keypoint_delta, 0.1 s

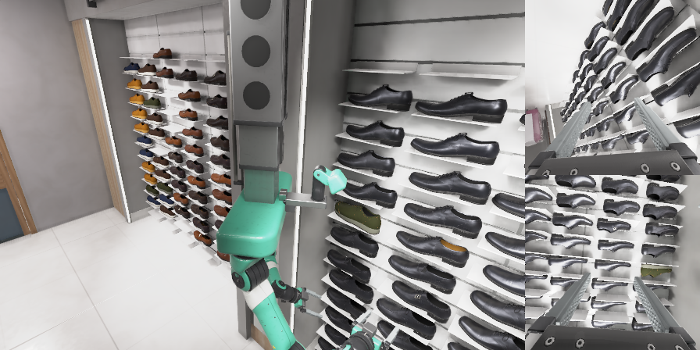R 383 808 681, 67 24 70, -72 0 69, 80. L 268 1122 1033, 83 55 11, 10 -33 94, 80. Base. Camera 2041, 0 39 92, 100 0 0

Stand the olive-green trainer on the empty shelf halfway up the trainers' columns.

R507475486501494500502495501 L474498481499528472497483462 B500500500
